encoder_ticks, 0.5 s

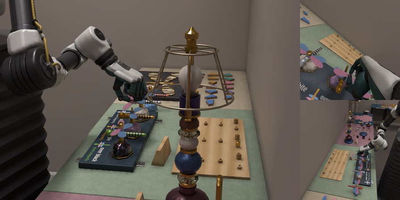R joints -36 24 130 -21 -91 89, 207 -403 120, 2 -6 -100, 26 -96 6, 2, tips 17 34 106, 18 57 107, 6 45 63, -10 43 56, -22 42 51. Torso joints 418. Base. Camera -899 -967 526, 87 40 -30, 41 -91 0
1637,2325,3531,1806,1012,3065,2,17,34,106,18,57,107,6,45,63,-10,43,56,-22,42,51,418,0,0,2048

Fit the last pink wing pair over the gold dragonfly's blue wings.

1663,2312,3516,1809,984,3040,0,17,37,105,19,53,105,6,45,62,-10,43,56,-22,42,50,418,0,0,2048
